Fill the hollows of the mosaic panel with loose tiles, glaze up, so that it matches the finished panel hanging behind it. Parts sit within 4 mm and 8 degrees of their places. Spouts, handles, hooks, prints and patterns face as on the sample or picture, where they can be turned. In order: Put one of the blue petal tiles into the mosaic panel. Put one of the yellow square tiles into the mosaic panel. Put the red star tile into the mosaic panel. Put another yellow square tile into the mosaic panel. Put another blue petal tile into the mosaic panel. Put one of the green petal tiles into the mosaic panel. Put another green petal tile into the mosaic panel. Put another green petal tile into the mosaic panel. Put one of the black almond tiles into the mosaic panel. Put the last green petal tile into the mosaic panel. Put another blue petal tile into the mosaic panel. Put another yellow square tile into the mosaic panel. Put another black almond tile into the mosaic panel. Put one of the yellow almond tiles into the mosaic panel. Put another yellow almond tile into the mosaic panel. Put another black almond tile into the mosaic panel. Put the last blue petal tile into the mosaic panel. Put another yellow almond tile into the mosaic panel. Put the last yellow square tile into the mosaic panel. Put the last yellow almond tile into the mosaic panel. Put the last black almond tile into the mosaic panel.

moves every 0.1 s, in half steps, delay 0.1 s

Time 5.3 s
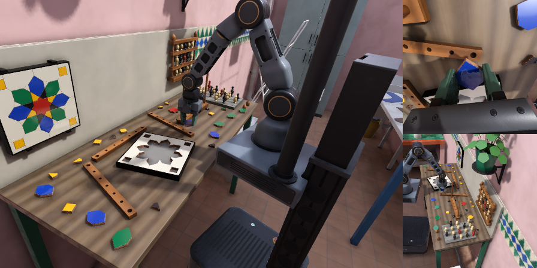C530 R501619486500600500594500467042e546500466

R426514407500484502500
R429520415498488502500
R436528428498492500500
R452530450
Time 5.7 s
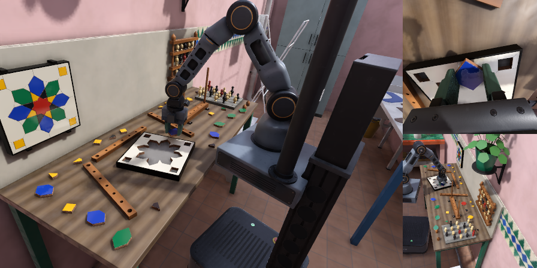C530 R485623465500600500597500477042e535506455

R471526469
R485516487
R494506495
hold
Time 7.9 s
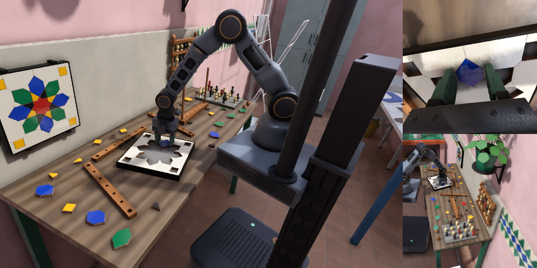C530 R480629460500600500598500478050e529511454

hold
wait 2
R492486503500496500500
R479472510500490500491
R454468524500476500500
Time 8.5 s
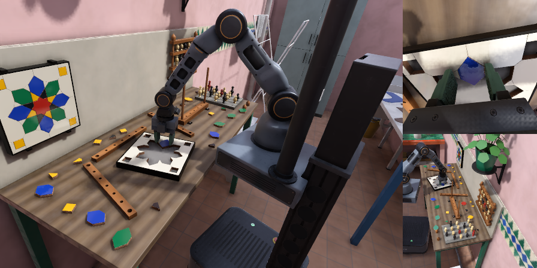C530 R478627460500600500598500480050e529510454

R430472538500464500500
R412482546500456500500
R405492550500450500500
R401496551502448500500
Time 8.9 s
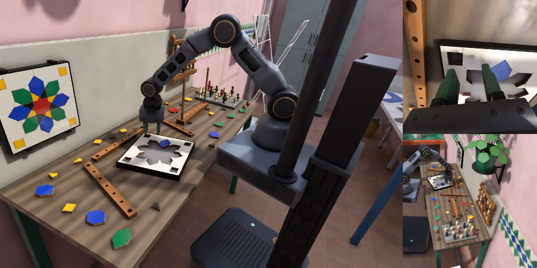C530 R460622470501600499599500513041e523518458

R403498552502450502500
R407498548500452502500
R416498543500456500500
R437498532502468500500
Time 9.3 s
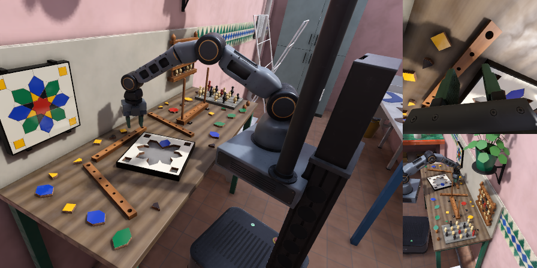C530 R442622479501600499590500544041e515530462

R460500521502480502500
R479498510500490502500
hold
hold
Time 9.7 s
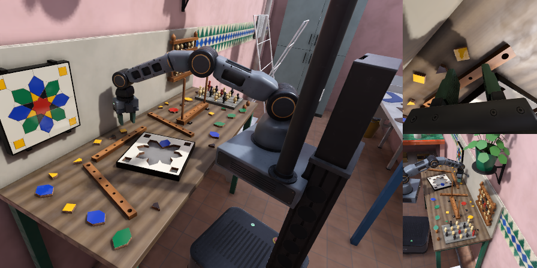C530 R434621483500600499583500556041e511542464

hold
R484520503
R472538503
R478544502
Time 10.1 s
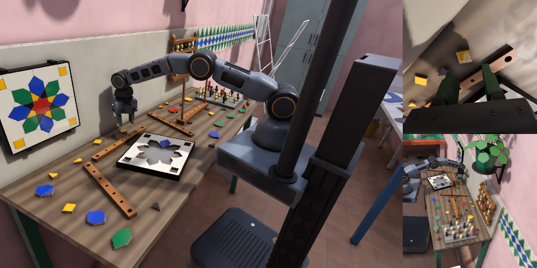C530 R432624483500600499583500556041e510545464

R492534501
R500530500
R500530500500500502460
R500522500500500500500
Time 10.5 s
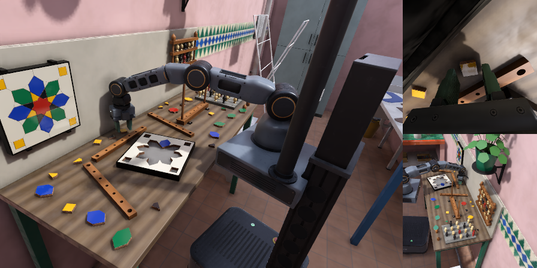C530 R430633483500600499583500556041e508556465

R500510502
hold
hold
hold
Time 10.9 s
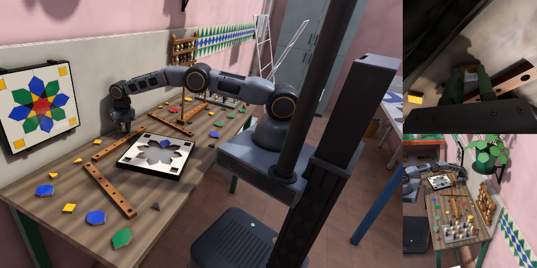C530 R430634483500600499583500556025e507557465

hold
hold
R504482498500498500500
R510464495500492500500
R531458487500476500500
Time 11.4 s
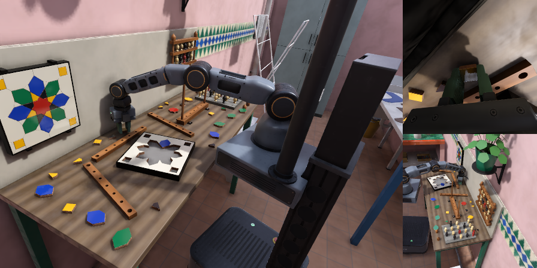C530 R431630483500600500582500558025e508553464

R556464477500460500500
R577474467500446500500
R590484464500438500500
R592494464500438498500
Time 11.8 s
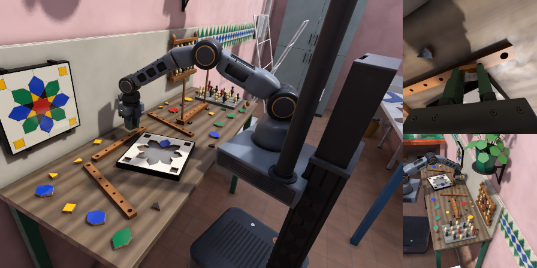C530 R443625478499600500560501580025e513535462

R583500467500442498500
R563508473500456498500
R540514483500472498500
R519512494500486498500
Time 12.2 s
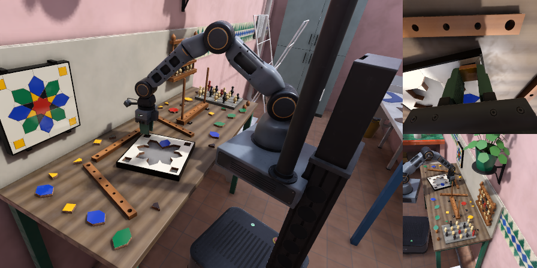C530 R460626471500600500524500597025e522520459

hold
hold
R498504500
R496510500
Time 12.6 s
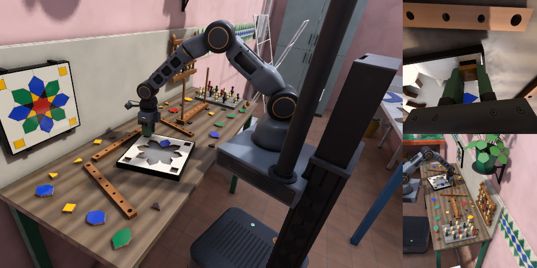C530 R460627471500600500522500597025e521520459

R498512500
R500510500
R500508500
R500506500
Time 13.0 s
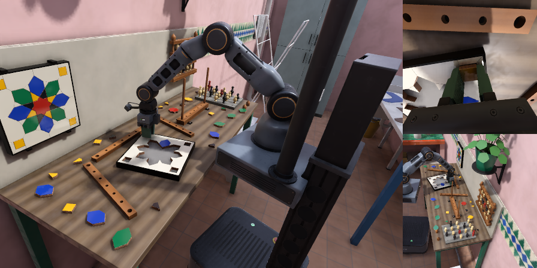C530 R460629471500600500522500597025e521521459

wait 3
R500500500500500500510
R500500500500500500508
hold
hold
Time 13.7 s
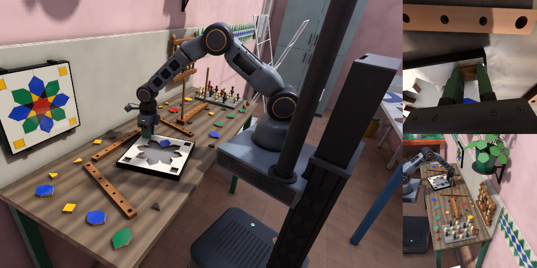C530 R460629471500600500522500597025e520521459

hold
hold
hold
hold
R497486510
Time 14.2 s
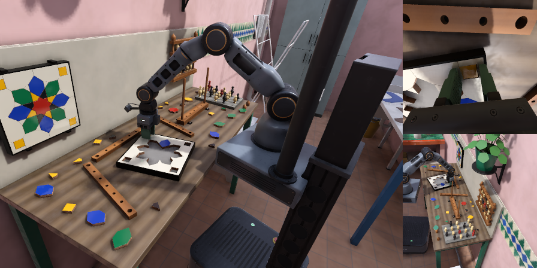C530 R460629471500600500522500597033e520521459

R490472525500500500537
R477466554
R467470581
R463474603
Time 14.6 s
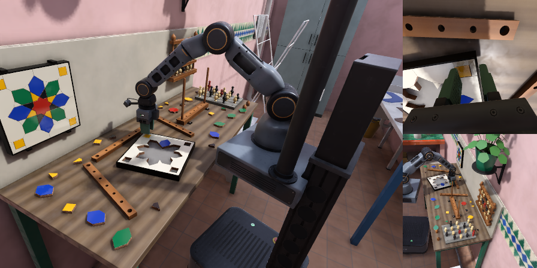C530 R457624477500600500522500597033e521521461

R466476613
R473484620
R485490623502498500500
R505494623
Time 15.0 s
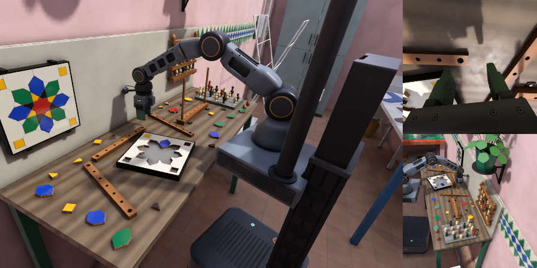C530 R449619504501600499522501597064e518534476

R523492621
R544492614500498502500
R563494608
R577496599502498500500
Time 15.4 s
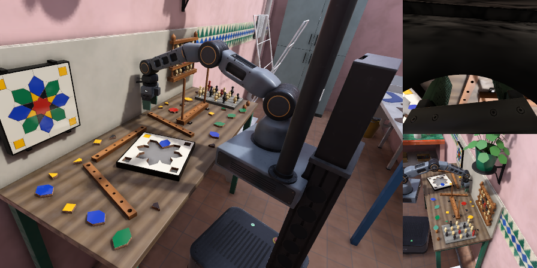C530 R454618527500600499521501598070e521539485

R584500590
R585510578
R580516565
R560516548
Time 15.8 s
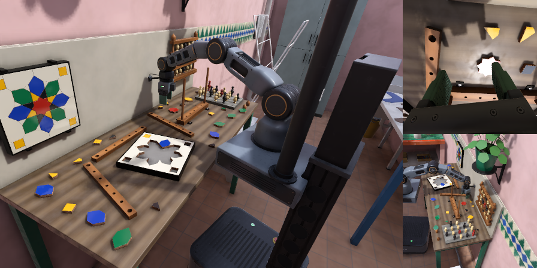C530 R473619548500600500520500598070e531536496

R538514529
R517510514
R506504505
hold
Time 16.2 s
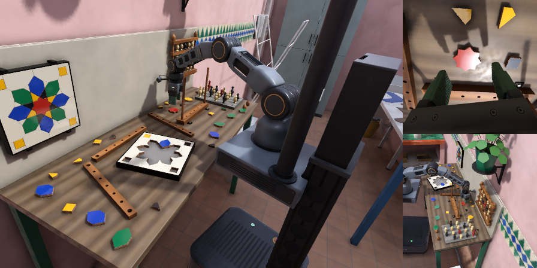C530 R480621554500600500520500598070e533536499

hold
R496500498494500501500
R493502493488504505460
R489504491477508506460
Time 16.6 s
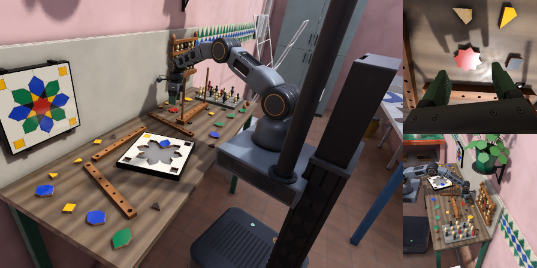C530 R479622553498600495521505598070e533537499

R485506489469510509460
R481506488465510511460
R481504488467510509460
R485504491473508508460
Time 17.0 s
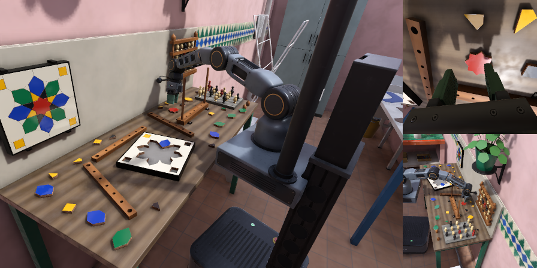C530 R476622551491596472527529592039e533549504

R490504495482506504461
R496502498
hold
hold
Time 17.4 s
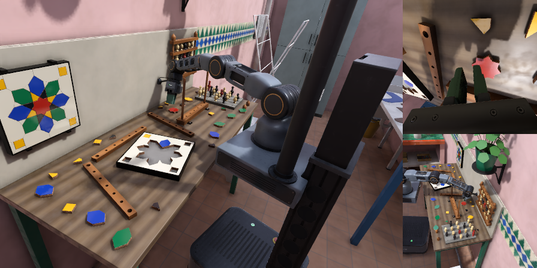C530 R474623550488593465529537588011e533555505

hold
hold
hold
R508514499
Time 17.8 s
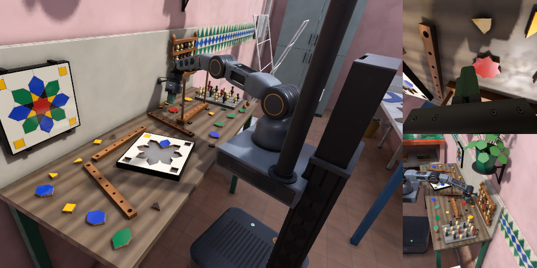C530 R474623550488593465529537588000e533555505

R514530495500502500500
R514538495
R508536499
R504530500
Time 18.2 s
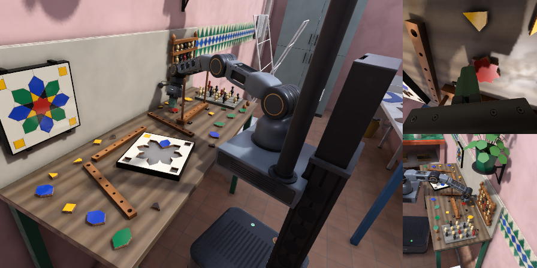C530 R477630549488593465530537588000e534555506

R502520500
R508510505
R515510509
R519510512
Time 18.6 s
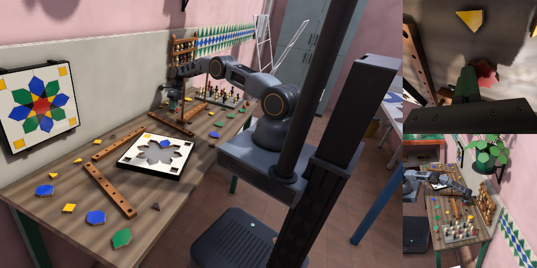C530 R478632550488593465530537588000e534556507

R517510510
hold
hold
R502510500
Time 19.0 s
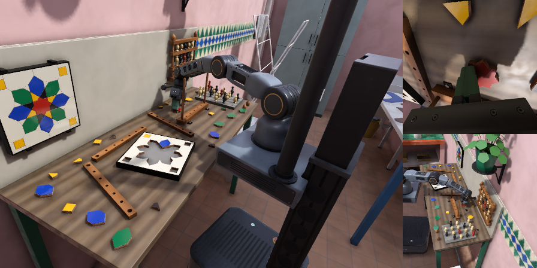C530 R481632552488593465530537588000e535555507

hold
R502506500
R502492500
R502474500504498500540
R504462504518494498540
R505466509531488493540
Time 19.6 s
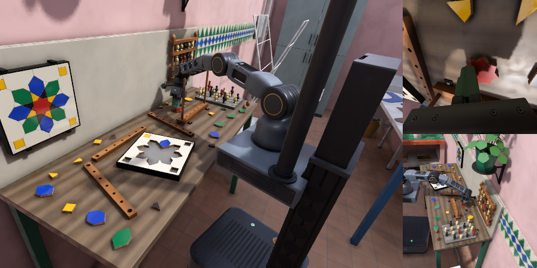C530 R481627552489595470529532590000e536549506

R505474510537484489540
R505480512539484489540
R505486509531488491540
R503492506521492494540
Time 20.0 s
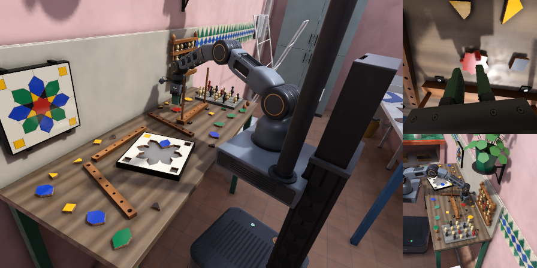C530 R482623554497600493520507598028e535539501

R502496504510496497538
R500498500504498498500
hold
R500500500
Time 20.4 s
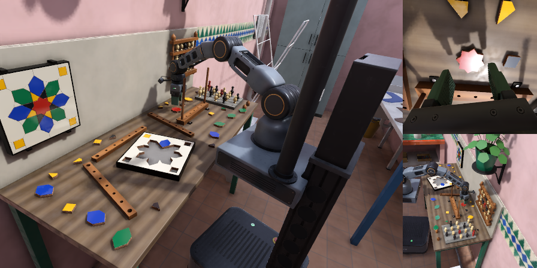C530 R483623555500600500517500598064e534535499

R500502500
R502518502500502500500
R504536502
R504538500
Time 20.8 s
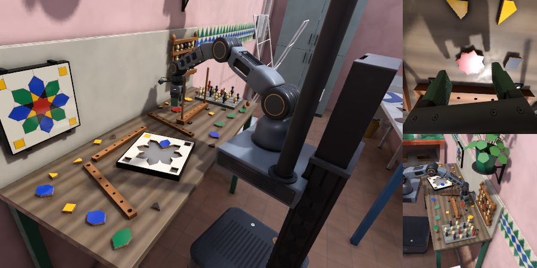C530 R483626555500600500518500598070e534537500

R502530500
R500526500
R500524500500500500460
R500518500500500500460
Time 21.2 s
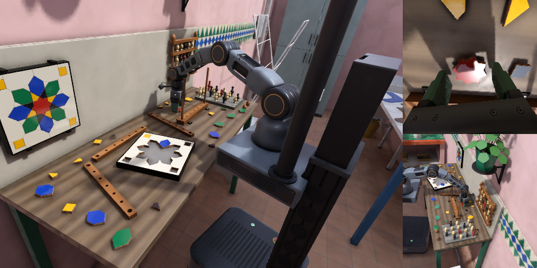C530 R483632555500600500518500598070e533541501

R500510500500500500460
hold
R500500500500500500460
R500500500500500500460
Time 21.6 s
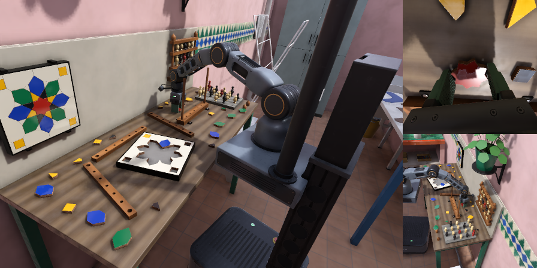C530 R483634555500600500518500598056e533542501

R500500500500500500490
R500500500500500500490
R500500500500500500490
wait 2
R498482498
R495462491
R490432479
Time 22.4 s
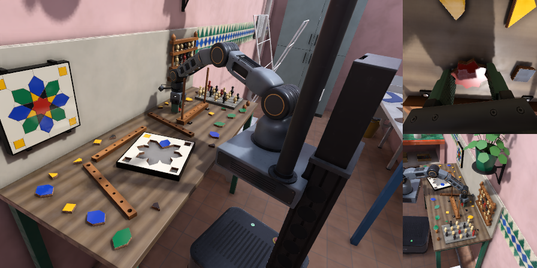C530 R483631555500600500518500598055e533539500

R485410467
R482392458
R480388454
R478388454498498500500
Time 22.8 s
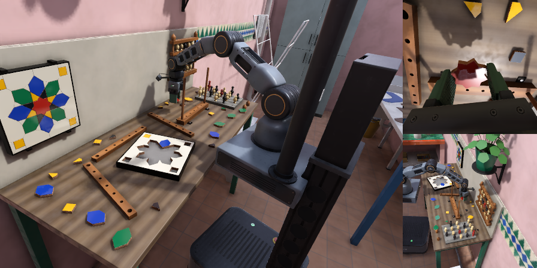C530 R480611547500600500518500598055e535525492

R478396452498496500500
R475424442500496500500
R472456429500494500500
R466482409500490500500
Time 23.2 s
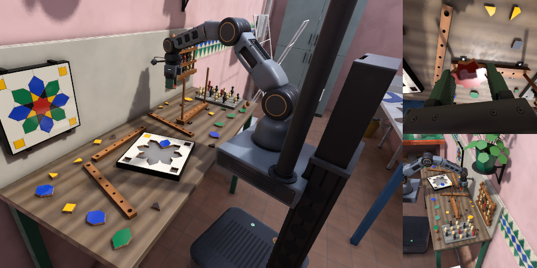C530 R475592535500600500516500599055e537515483

R464496390498488500500
R466514383498486500500
R472530383500486500500
R482544386500486500500
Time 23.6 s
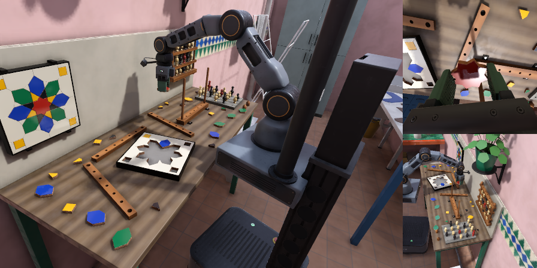C530 R469592515500600500507500600055e536511475

R488550386498484500500
R496554387498484500500
R504554388500486500500
R510552386500488500500
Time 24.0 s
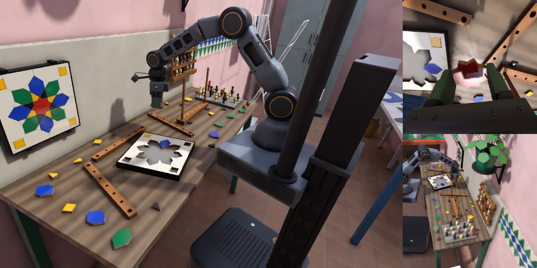C530 R466603490500600500496500600055e534509465

R516552387498488500500
R522552388498488500500
R526550390500492502500
R525548396500494500500
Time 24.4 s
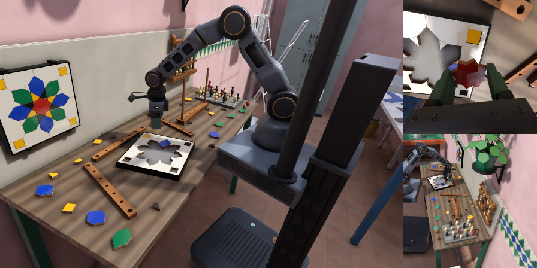C530 R471616463500600500486500599055e531508452

R524546408498496500500
R518540433
R512528461
R506516482
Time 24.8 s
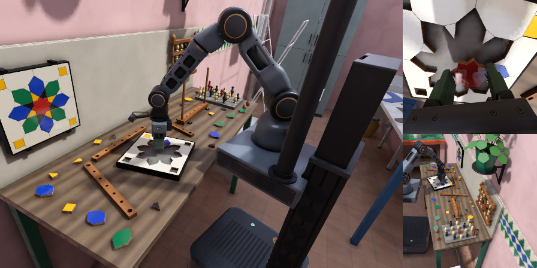C530 R475624446500600500484500599055e529509446

hold
hold
hold
hold
R502504502500498500500
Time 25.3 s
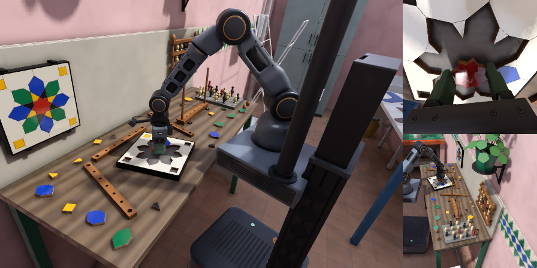C530 R476626444500600500484500599055e529510445

R502508504
R502512502
R500510500
R500508500
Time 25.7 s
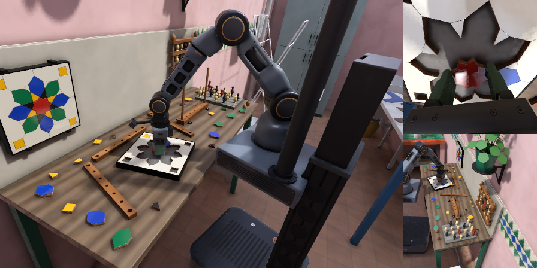C530 R476628444500600500483500599055e528511445

R500506500
hold
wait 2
R500500500500500500510
R500500500500500500508
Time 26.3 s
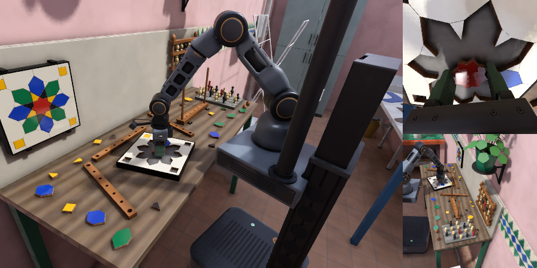C530 R476629444500600500483500599055e527512445

hold
hold
hold
hold
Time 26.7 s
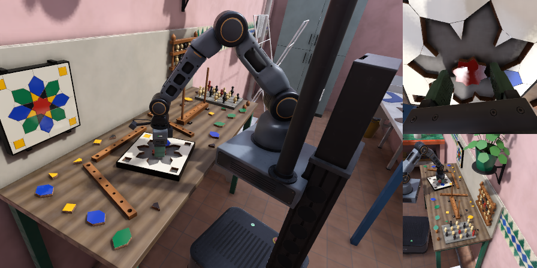C530 R476629444500600500483500599063e527512445

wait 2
R507486511
R518474524500500500477
R536470549500504500500
R552472573500508500500
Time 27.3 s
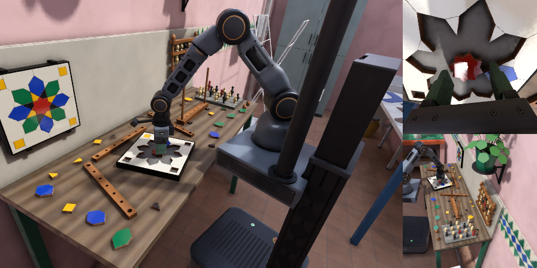C530 R478626447500600500483500599063e529509447

R564476590500512500500
R569480599500518500500
R569488603502524498500
R569494605502528498500
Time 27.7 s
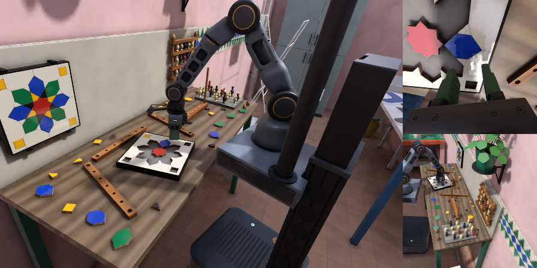C530 R492621468499600499495501600040e541501458

R567500604500530498500
R565500604500534500500
R561500606502534500500
R559500606502536498500
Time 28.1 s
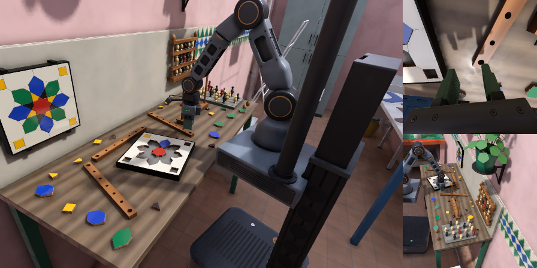C530 R506620490499600499518501598040e548500468

R559502608500536498500
R556502609500534500500
R554502611502532500500
R550502613502532498500
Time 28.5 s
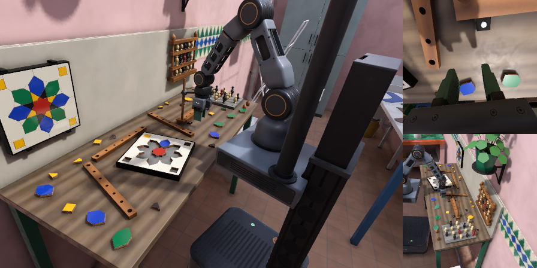C530 R518620513499600499542501591040e553502479

R550510615500528498500
R548520615500522498500
R544524608502518498500
R539524598502512500500
